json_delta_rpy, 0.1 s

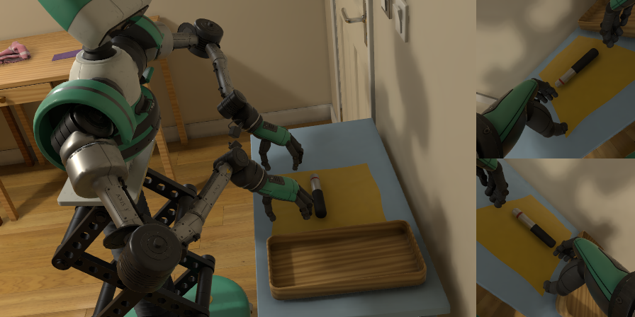R 414 -98 811, 3 2 -100, 98 18 4, 60, tips 15 10 124, 21 84 126, 4 85 125, -12 85 122, -28 87 109. L 403 105 810, 2 -2 -100, -99 11 -3, 60, tips 15 -9 124, 21 -84 126, 4 -85 125, -12 -85 122, -28 -87 110. Base. Camera 474 -1119 1673, -12 82 -55, 99 4 -16

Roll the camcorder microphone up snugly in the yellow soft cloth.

{"right": {"grip": 0.63}}
